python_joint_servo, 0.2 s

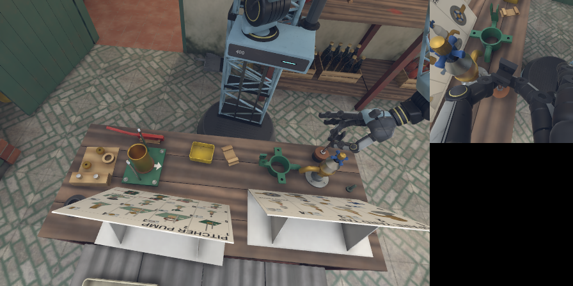R joints -45 44 20 107 133 -76 74, 447 372 136, 25 -66 -71, -94 -35 -1, 3, tips 0 -13 175, 30 104 173, 0 13 177, -30 102 174. Torso joints 531. Base. Camera 964 27 780, -50 -10 -86, -27 96 5
arm.servo_j([-0.780, 0.760, 0.353, 1.873, 2.329, -1.321, 1.296])
arm.gripper.move(0.003)
arm.move_thumb(0.000, -0.013, 0.175)
arm.move_index(0.030, 0.104, 0.173)
arm.move_middle(0.000, 0.013, 0.177)
arm.move_ring(-0.030, 0.102, 0.174)
torso.move(0.531)
base.move(0.000, 0.000, 0.000)

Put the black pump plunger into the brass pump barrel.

arm.servo_j([-0.771, 0.702, 0.369, 1.902, 2.315, -1.332, 1.250])
arm.gripper.move(0.000)
arm.move_thumb(0.000, 0.012, 0.162)
arm.move_index(0.030, 0.102, 0.174)
arm.move_middle(0.000, -0.025, 0.154)
arm.move_ring(-0.030, 0.100, 0.175)
